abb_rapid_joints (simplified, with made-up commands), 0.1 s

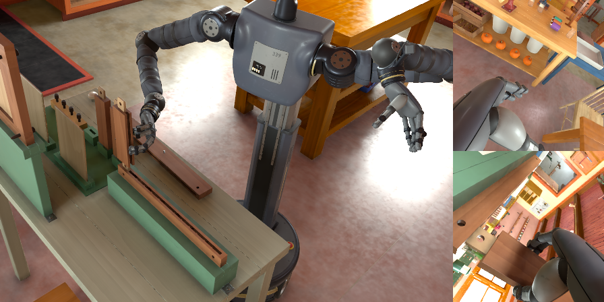R joints 4 62 -38 121 -64 -25 25, 537 -256 225, 97 -25 0, 25 97 0, 53, tips 15 13 124, 24 81 125, 6 81 125, -10 43 56, -22 42 51. L joints 54 111 -18 137 75 -97 161, 374 471 515, 84 5 -55, 25 -92 31, 96, tips 15 12 123, 21 -106 124, 4 -106 125, -13 -107 122, -28 -104 102. Torso joints 837. Base. Camera 1399 510 1194, -69 -33 -65, -51 86 10
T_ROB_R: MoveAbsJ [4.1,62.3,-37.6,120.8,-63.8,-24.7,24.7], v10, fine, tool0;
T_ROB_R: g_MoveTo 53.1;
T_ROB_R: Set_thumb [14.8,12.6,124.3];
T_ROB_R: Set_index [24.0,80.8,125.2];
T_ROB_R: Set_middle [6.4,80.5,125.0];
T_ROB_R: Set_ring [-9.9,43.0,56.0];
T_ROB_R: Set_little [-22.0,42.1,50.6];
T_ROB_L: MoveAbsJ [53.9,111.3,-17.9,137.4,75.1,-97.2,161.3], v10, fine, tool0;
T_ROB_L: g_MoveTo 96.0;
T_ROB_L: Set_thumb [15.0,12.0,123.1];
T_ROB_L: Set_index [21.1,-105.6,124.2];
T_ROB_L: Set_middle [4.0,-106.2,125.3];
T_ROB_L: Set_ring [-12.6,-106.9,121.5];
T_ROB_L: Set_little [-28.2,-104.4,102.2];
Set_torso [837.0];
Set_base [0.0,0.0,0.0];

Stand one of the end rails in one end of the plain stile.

T_ROB_R: MoveAbsJ [3.7,61.7,-37.3,120.2,-65.0,-24.4,25.4], v30, fine, tool0;
T_ROB_R: g_MoveTo 38.1;
T_ROB_R: Set_thumb [18.9,58.6,109.3];
T_ROB_R: Set_index [21.8,56.4,120.2];
T_ROB_R: Set_middle [5.5,58.2,118.7];
T_ROB_R: Set_ring [-10.1,42.8,55.8];
T_ROB_R: Set_little [-21.3,41.2,51.3];
